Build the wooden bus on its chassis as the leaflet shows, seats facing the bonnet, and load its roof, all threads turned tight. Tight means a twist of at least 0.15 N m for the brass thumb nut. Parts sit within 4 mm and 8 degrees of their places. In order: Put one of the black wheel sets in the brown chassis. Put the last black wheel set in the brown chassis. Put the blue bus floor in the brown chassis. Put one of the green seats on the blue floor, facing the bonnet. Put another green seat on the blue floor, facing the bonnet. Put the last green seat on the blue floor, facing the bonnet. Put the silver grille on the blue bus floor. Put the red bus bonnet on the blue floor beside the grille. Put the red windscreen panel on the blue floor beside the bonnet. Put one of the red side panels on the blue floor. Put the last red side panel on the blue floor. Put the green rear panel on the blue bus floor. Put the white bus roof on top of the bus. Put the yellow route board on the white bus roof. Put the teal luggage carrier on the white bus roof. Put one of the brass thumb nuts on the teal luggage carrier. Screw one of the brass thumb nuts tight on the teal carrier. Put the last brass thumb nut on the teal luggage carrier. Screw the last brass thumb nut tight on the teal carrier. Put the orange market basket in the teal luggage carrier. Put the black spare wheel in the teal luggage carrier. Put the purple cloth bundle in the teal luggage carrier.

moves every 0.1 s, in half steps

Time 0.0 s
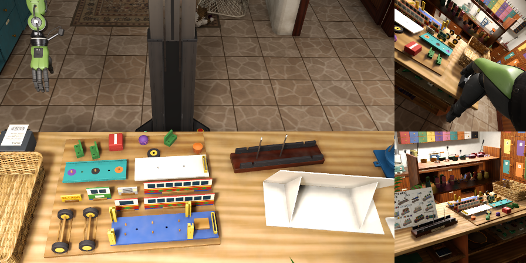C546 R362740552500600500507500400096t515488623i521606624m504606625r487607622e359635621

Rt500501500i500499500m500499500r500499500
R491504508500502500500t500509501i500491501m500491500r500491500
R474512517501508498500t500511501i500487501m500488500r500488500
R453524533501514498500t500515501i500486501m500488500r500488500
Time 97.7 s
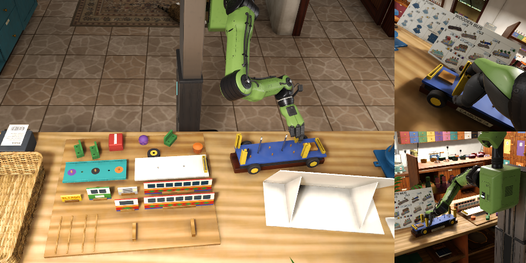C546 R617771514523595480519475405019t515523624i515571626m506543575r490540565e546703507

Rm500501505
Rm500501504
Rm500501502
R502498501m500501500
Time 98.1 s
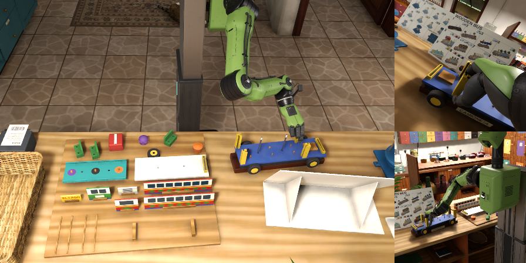C546 R617771514523595480519475405020t515523624i516571626m506544580r490540566e546703507

R502488501e500490500
R500474500m500501499e500474500
R500458500m500501498e501458498
R500446500m500500498e504450498
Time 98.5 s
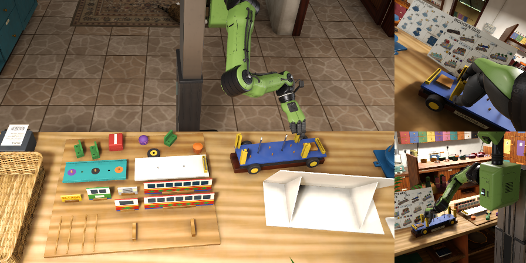C546 R617766514523595480519475405020t515523624i516571626m506545579r490540566e546698507

R500440500e505446497
R500446500m500499498e504450498
R500450497e501454498
R500454497m500499498e500456500
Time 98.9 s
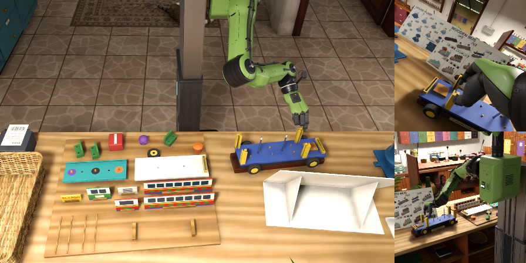C546 R617753514523595478519474405020t515523624i516571626m506545576r490540566e547687507

R498454499m500499498e500454500
R498460499e496458502
R500472500e495470503
hold
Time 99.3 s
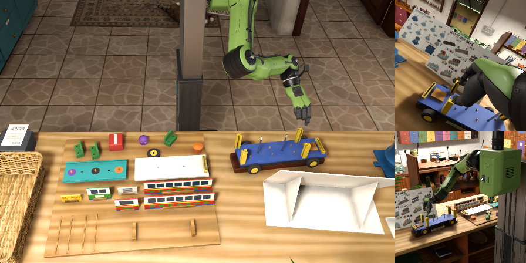C546 R617746514522595480519475405019t515523624i516571626m506544575r490540566e546679507

hold
hold
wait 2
Rt500498500i500503500m500500501
Rt500489502i501512502m499500514
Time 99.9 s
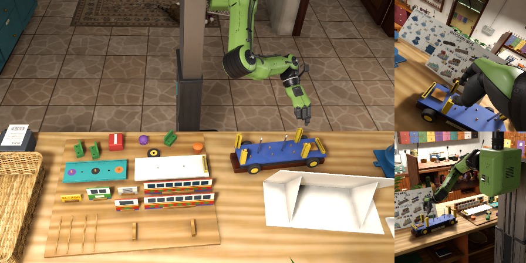C546 R617746514523595480519475405020t515523624i516571626m506544575r490540566e546679507

Rt500477501i503523501m498516536
Rt501474500i504528499m498547547
Rt500475497i505522497m500559534
Ri506513497m502542514
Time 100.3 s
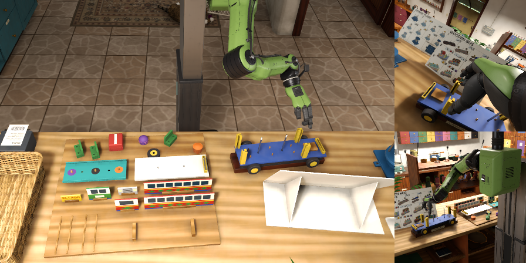C546 R617746514523595480519475405082t515496625i520601626m504583624r490540566e546679507

Rm502522501
Rm501509500
hold
hold
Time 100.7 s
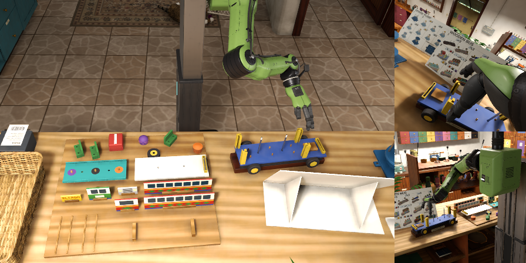C546 R617746514523595480519475405096t515488623i524604625m506606626r490540566e546679507

R490504515502502504500t500504501i500498500m500499499
R475510531505502510500t500514502i500490501m500490500
R458518551510504516500t500515501i500489500m500488500
R445524563514508520500t500508500m500488500
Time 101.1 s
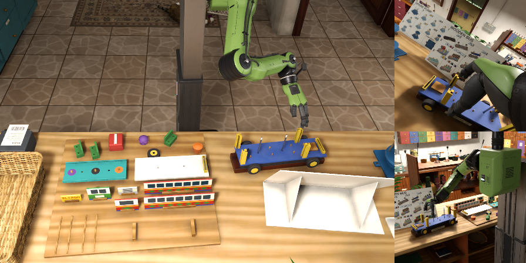C546 R612748519516597483519480404082t515500625i524594626m506598625r490540566e541686511

R436532564515516519500t500502500i500499499m500495500
R430538556517524515500t500501500m501500500
R426548544518534510500t500507500i500497500m500498500r500500499
R423554536516540506500t500502500i500497500m500497500r501500500
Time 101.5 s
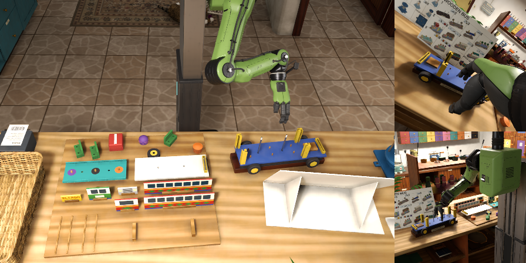C546 R597756531503600494504493400074t515504625i524592625m506593625r490540566e531700522

R420554528510546504500t500503500i500497500
R419548522507548501500t500497500i500499500
R432536517503540500500t500498500i500501500
R450524512500528500500i500501500
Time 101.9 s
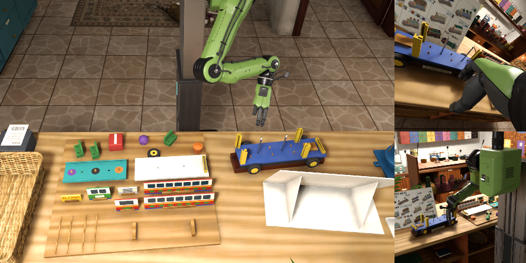C546 R582766536501600499475499403070t515505625i524590625m506590625r491540566e521705532

R473512506499516502500r499500500
hold
hold
hold
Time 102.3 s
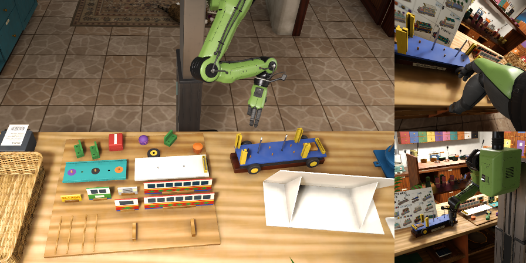C546 R577768537500600498465499406072t515504625i524591625m506590625r490540566e519706533

hold
B494500498
B483500495
B471500491
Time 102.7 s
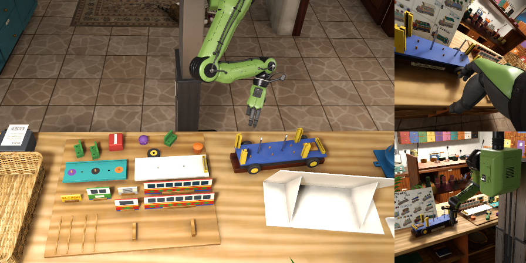C546 R575768536500600498465498406072t515504625i524591625m506590625r490540566e516706533

B460500487
B450501483
B442501480
B437501479
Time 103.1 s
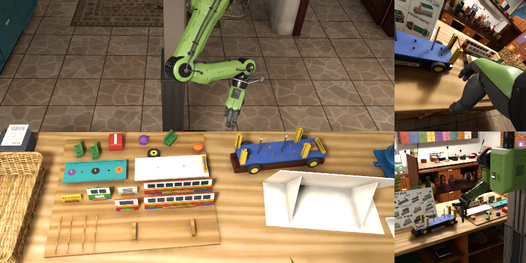C546 R554768533500600498461499408072t515504625i524591625m506590625r490540566e491706532

B434501479
B433501478
B434501479
R499500502500500500500 B439501480
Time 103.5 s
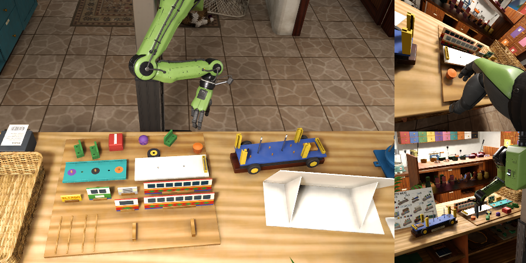C546 R515768530500600498455499411072t515504625i524591625m506590625r490540566e458706533

R502500501 B445501482
R504500501 B453501485
B463501489
B475501493
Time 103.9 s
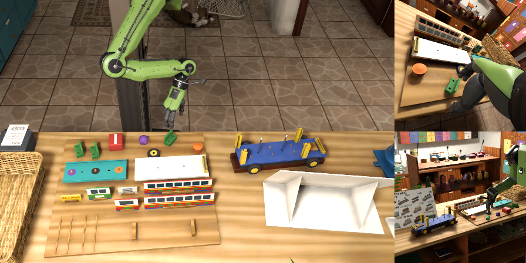C546 R490768529500600498451499413072t515504625i524591625m506590625r490540566e433706535

B487500497
hold
hold
hold
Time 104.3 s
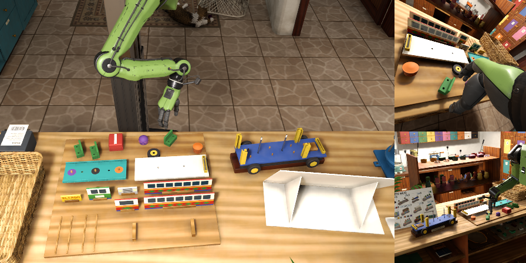C546 R487768529500600498451499413072t515504625i524591625m506590625r490540566e429706536

hold
hold
R500512482497500500500
R505526461494498500500
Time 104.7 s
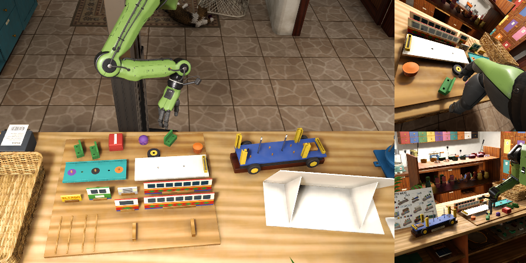C546 R487769528500600498451498413072t515504625i524591625m506590625r490540566e429706535

R505530451493498502500
R501526453493498502500
R498516472
R498504490498500499500
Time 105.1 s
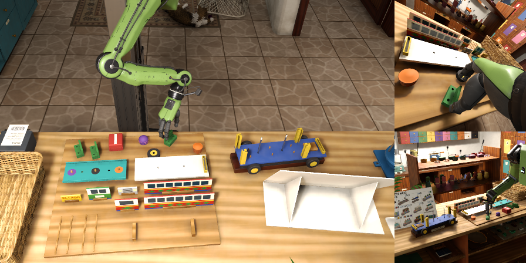C546 R487774519499600494452494413072t515504625i524591625m506590625r490540566e431704532

hold
hold
R503520500503502500500
R504540498506502500500
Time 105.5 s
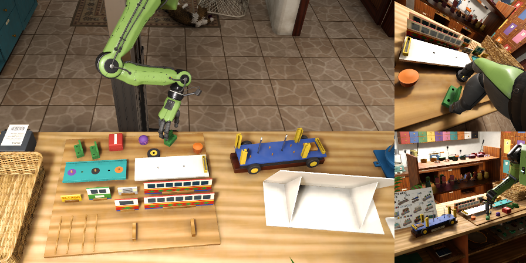C546 R487776519500600494451495413072t515504625i524591625m506590625r490540566e431705533

R503544497506502500500
R500536500506502500500
R500532500
R502530501504500498500
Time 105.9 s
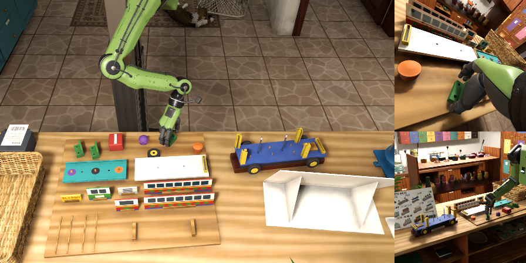C546 R488784519500600498450498413072t515504625i524591625m506590625r490540566e432709536

R500518500
hold
R499500502500500500500
Rt500503500i500496500m500496500
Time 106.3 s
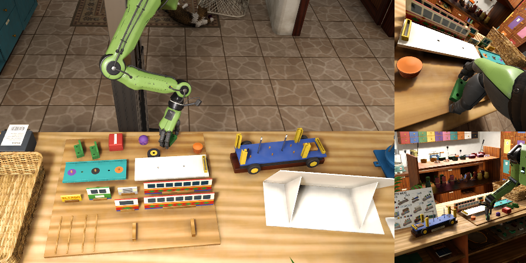C546 R488787519500600500450500413072t515504625i524591625m506590625r490540566e433709537

Rt500504500i500495500m500495500
Ri500495500m500495500
Rt500504500i500495500m500495500
Ri500495500m500495500
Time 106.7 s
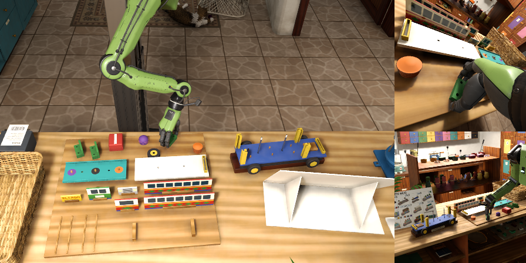C546 R488787519500600500450500413062t515507625i524585625m506585625r490540566e432709537

Rt500503500i500495500m500495500
Rt500503500i500495500m500495500
Rt500504500i500495500m500495500
Rt500499500i500499500m500499500
Rt500505500i500498500m500498499
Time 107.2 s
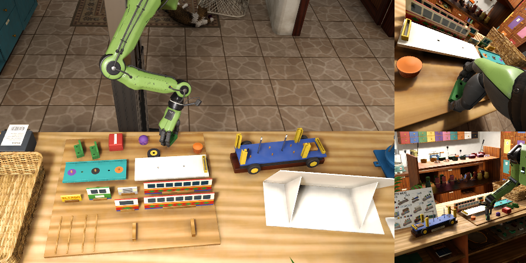C546 R488787519500600500450500413056t515508625i524580625m506580626r490540566e432709537

Rt501512499i500496499m500496498r500500497
Rt501516498i499494499m500494498
Rt501515499m500494499
Rt500515499i499492500m500491499r500500497
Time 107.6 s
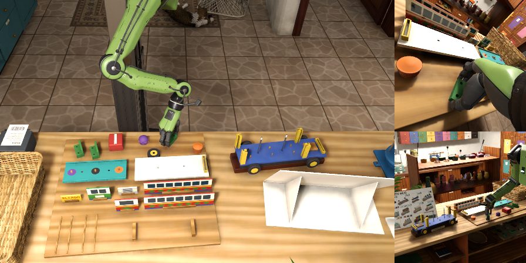C546 R488787519500600500450500413054t515511624i523580625m506580625r490540563e432709537

hold
Rr500500497
Ri500492499r500501497
hold
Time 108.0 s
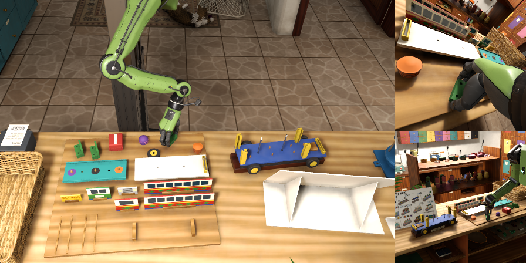C546 R488787519500600500450500413053t515510625i524579626m506579625r490541559e432709537

R500490500t501516498r500501497e502492501
R500480500e502482501
R500476500e502476501
R500484500i499493499m500493498r500501499e502484501
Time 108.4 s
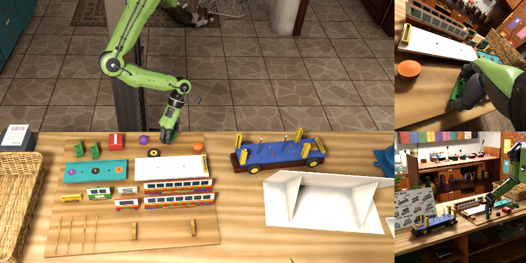C546 R488783519500600500450500413053t515510624i524578626m506579625r490541557e433706537

hold
hold
R502478501497500500500
R506454502494498500500
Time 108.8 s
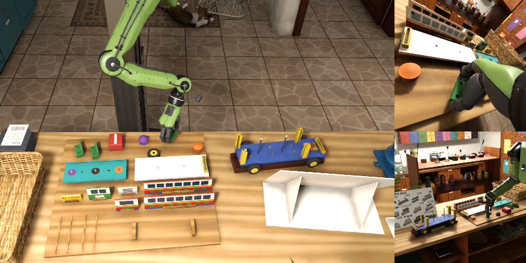C546 R488779519500600498450498413053t515511624i524579625m507579625r490542556e432705537

R524442500494492500500
R547442498496486502500
R576452495499480502500
R597464492503476500500
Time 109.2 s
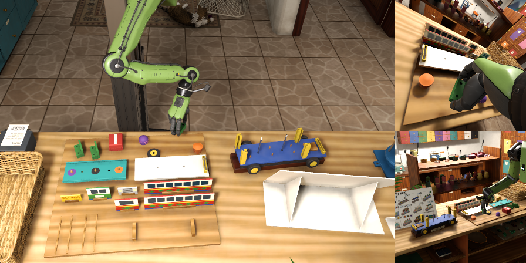C546 R500769519500600496461497408053t515511624i524579625m507579625r490542556e437704533

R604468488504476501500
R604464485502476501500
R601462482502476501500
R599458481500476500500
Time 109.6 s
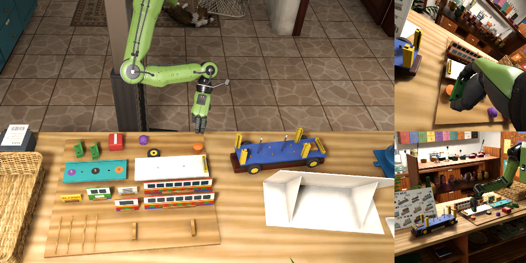C546 R519762516499600498475498403053t515511624i524579625m507579625r490542556e452710532

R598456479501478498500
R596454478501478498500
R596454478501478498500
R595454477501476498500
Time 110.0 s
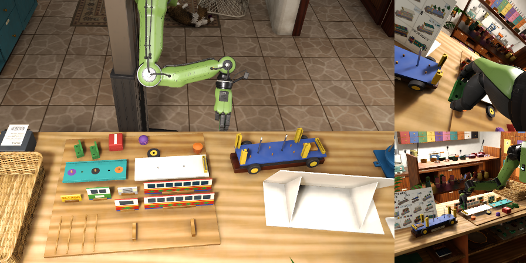C546 R543751511500600499494499400046t515515624i523576625m507576625r490542556e468713531

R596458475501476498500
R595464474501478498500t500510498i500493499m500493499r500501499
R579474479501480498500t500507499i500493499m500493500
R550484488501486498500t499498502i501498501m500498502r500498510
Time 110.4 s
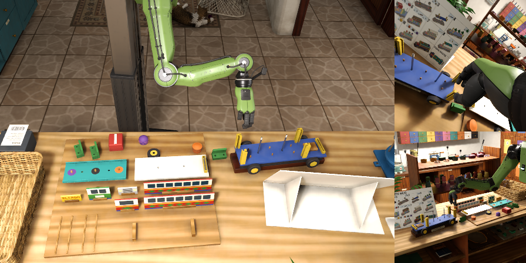C546 R561745507500600501509501400022t516530622i523567624m506567623r490543556e484712532

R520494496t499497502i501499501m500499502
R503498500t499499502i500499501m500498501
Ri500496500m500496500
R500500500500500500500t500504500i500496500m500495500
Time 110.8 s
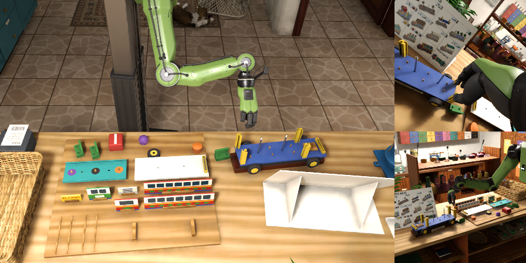C546 R562744506500600501510501401022t515528624i524565625m506565625r490541566e486712532

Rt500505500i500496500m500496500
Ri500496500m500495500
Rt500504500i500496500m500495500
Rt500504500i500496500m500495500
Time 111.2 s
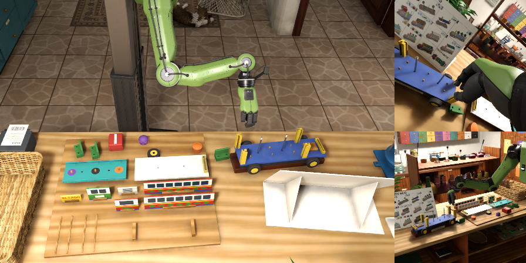C546 R562744506500600501510501401011t515533624i524560625m506559625r490541566e486712532

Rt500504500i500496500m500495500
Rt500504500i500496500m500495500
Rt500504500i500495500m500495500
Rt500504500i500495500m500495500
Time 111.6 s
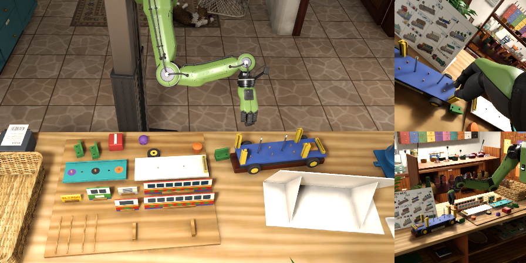C546 R562744506500600501510501401001t515538624i524555625m506553625r490541566e486712532

Rt500492500i500509500m500511500
Rt500482500i500518500m500519500
Rt500475500i500522500m500522500
Rt500473500i499523501m500528500
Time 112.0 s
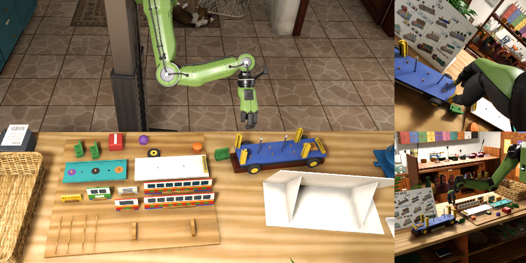C546 R562744506500600501510501401039t515519625i524573626m507572625r490541566e486712532

Rt500480500i500520500m500521500
hold
hold
hold
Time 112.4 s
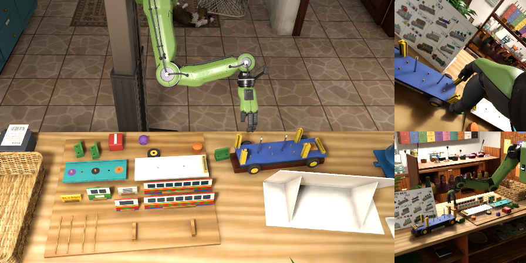C546 R562744506500600501510501401072t515503625i524590626m507590625r490541566e486712532

hold
hold
B496500503
B485500512
B470499524
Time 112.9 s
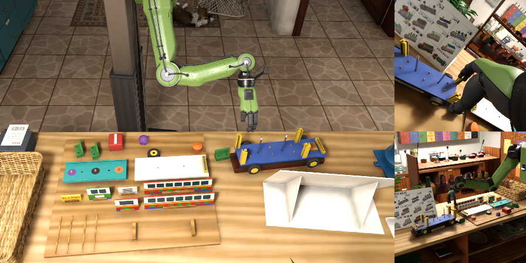C546 R562745508500600501512501401072t515503625i524590626m507590625r490541566e485712532

B459499532
R490494505 B458499532
B467499525
B483500513
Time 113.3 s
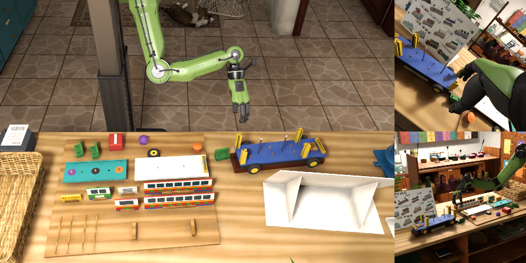C546 R554744519501600501521501402072t515503625i524590626m507590625r490541566e477712536

R511506496
hold
hold
hold
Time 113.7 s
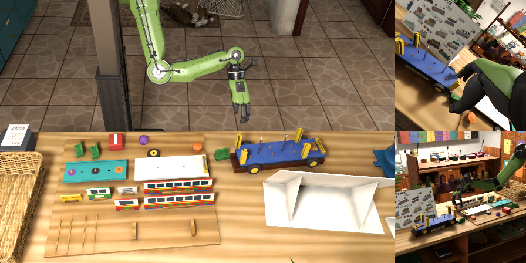C546 R555745518500600501521501402072t515503625i524590626m507590625r490541566e477712536

R493496502
hold
hold
R504508493502508501500
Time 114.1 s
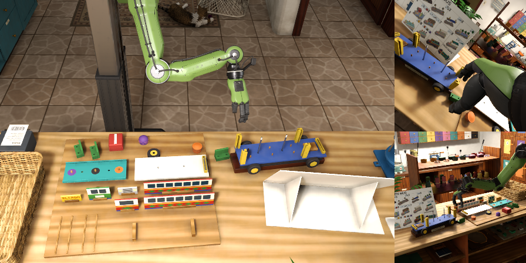C546 R555744518500600501521501402072t515503625i524590626m507590625r490541566e477712536

R502512486503518500500
R501516477504528498500
R499522470504536498500
R499524467506540500500
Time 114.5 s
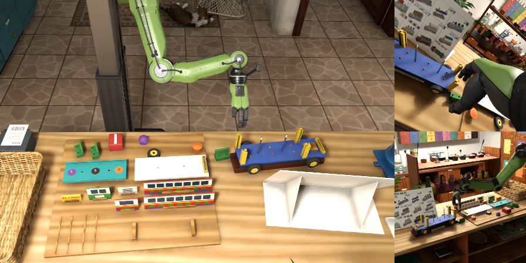C546 R555748514501600504502504400072t515503625i524590626m507590625r490541566e480711537

R499524467506540500500
R497522470503540500500
R493522472503542500500
R490522475503542500500
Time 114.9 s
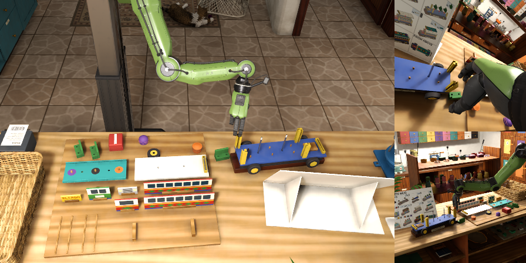C546 R555753508503600507472507404072t515503625i524590626m507590625r490541566e487710538

R490522478502540501500
R489520479500540503500
R487520481500540503500
R485520484497540503500
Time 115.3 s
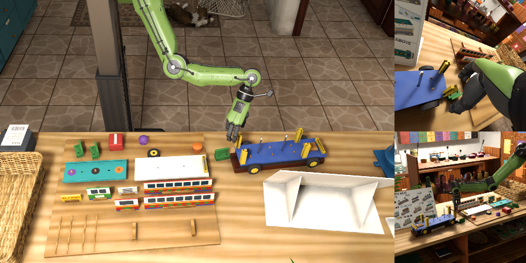C546 R553758503503600507445507417072t515503625i524590626m507590625r490541566e493707539

R482518487497542503500
R480516490498542506500
R480514493498540506500
R477514496496540507500
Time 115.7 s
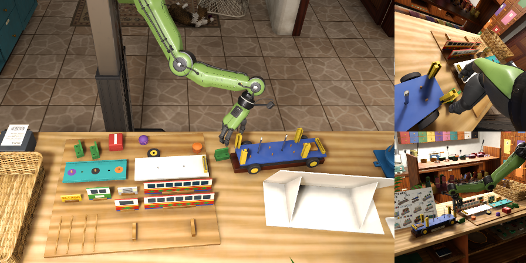C546 R549762501502600504422504437072t515503625i524590626m507590625r490541566e499705540

R476514497495540509500
R475512502495538509500
R475510504495536509500
R478508504495530509500t501502500
